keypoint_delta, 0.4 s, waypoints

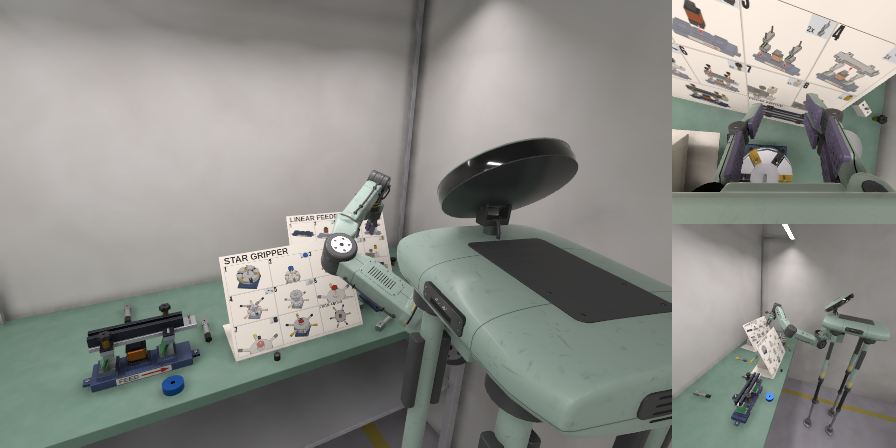R 122 500 1339, -14 90 41, 83 -12 54, 53. Base. Camera 1580, 1 33 94, 100 -3 0

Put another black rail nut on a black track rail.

R499499501500500499501501499 B497483482
